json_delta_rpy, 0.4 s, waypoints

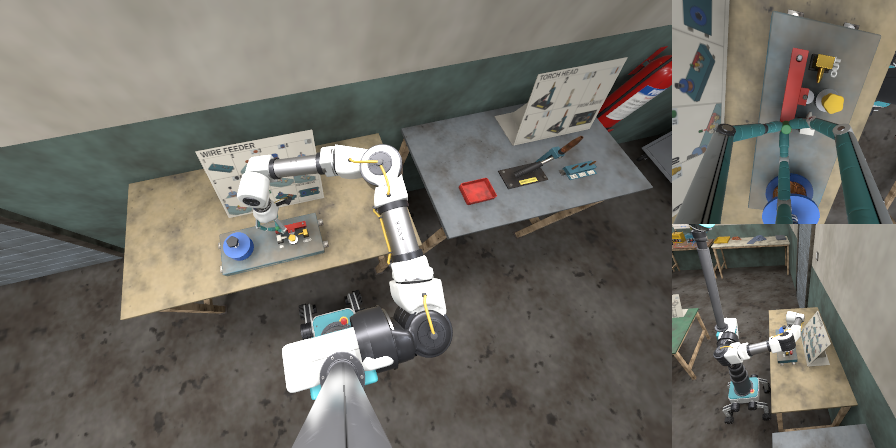R 494 132 78, -2 1 -100, -94 34 2, 8, tips 0 -8 198, 12 8 199, -7 4 198. Base. Camera 120 -16 975, 35 -9 -93, -24 -97 0

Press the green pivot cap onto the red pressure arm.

{"arm": {"position": {"x": -0.9, "y": -0.3, "z": 0.1}, "rotation": {"roll": 0.1, "pitch": -0.1, "yaw": 0.0}, "grip": 0.08, "thumb": {"thumb_x": 1.0, "thumb_y": 12.9, "thumb_z": -4.9}, "index": {"index_x": -22.1, "index_y": -14.1, "index_z": -10.1}, "middle": {"middle_x": 17.9, "middle_y": -5.9, "middle_z": -6.9}}, "base": {"forward": 0.0, "left": 0.1, "turn_left": 0.0}}
